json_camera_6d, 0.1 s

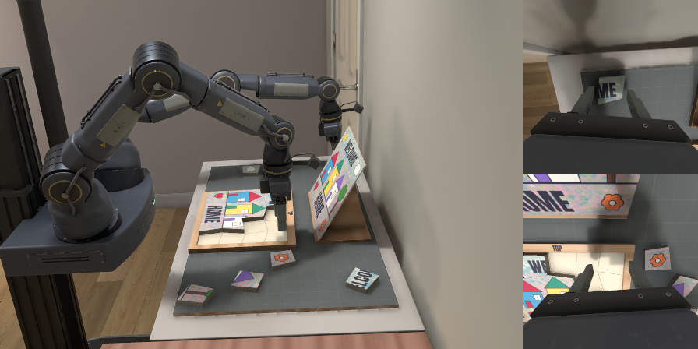R 46 107 1340, 5 92 40, 8 39 -92, 65. L 243 -59 1748, 20 91 37, -16 40 -90, 60. Base. Camera 697, -6 -92 -39
{"right": {"position": [0.046, 0.107, 1.340], "rotation": [0.996, -0.081, 0.049, 0.077, 0.393, -0.916], "gripper": 0.065}, "left": {"position": [0.243, -0.059, 1.748], "rotation": [0.965, -0.125, -0.229, -0.162, 0.400, -0.902], "gripper": 0.060}, "base": [0.000, 0.000, 0.000]}

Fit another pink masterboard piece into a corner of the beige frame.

{"right": {"position": [0.048, 0.137, 1.288], "rotation": [0.982, -0.120, 0.145, 0.181, 0.382, -0.906], "gripper": 0.065}, "left": {"position": [0.243, -0.059, 1.748], "rotation": [0.965, -0.125, -0.229, -0.162, 0.401, -0.902], "gripper": 0.060}, "base": [0.000, 0.000, 0.000]}
